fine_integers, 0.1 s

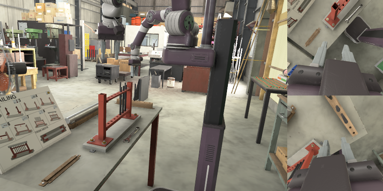R 477 -409 279, -1 1 -100, -46 -89 -1, 32. L 297 401 472, 18 -30 -94, -85 -52 0, 42. Base. Camera -86 1177 527, 28 -93 -24, -95 -30 5
47727,-40871,27871,-30446,7379,162,3212,29719,40065,47247,25580,-14277,4563,4191,0,0,0

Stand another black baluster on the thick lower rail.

48265,-44649,24533,-30436,7979,70,3212,29715,40009,47259,25585,-14282,4552,4191,-23,2,1
